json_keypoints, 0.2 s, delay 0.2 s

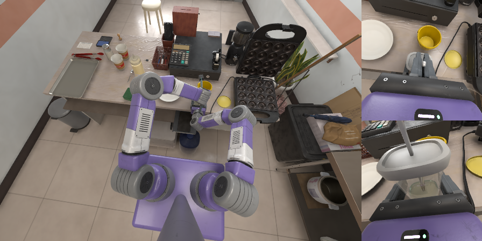R 604 -51 38, 95 -1 -31, -1 -100 0, 80. L 589 -49 172, 67 -1 -75, -2 -100 0, 7. Camera 30 8 928, 41 5 -91, 13 -99 0
{"right": {"points": [489.9, -49.8, 74.4, 604.5, -1.0, 37.6, 603.7, -100.6, 37.5]}, "left": {"points": [509.6, -47.4, 261.3, 589.3, -62.8, 171.8, 589.7, -35.4, 171.7]}}

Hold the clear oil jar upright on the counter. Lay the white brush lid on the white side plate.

{"right": {"points": [489.8, -49.6, 74.4, 604.4, -5.7, 37.4, 603.5, -95.8, 37.4]}, "left": {"points": [509.8, -43.8, 304.1, 588.9, -59.5, 214.7, 590.3, -39.6, 214.6]}}
